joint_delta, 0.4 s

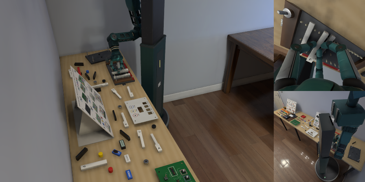R joints -66 -24 123 42 -83 112, 80 205 48, -7 5 -100, 71 -70 -8, 13, tips 0 -18 152, 12 7 150, -12 7 150. Torso joints 756. Base. Camera -791 1507 954, 39 -72 -58, -89 -46 -3

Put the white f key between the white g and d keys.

R500500479502516486487t500510495i492495496m508495496 B500500500
